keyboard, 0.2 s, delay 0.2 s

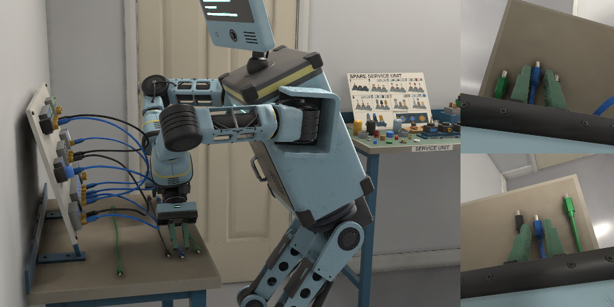R -243 643 2091, -17 70 69, 97 1 23, 21. L -130 643 1608, 16 71 -69, -97 0 -23, 21. Base. Camera 674, 0 23 97, 100 -1 0

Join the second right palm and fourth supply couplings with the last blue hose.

R> f4 L> f4
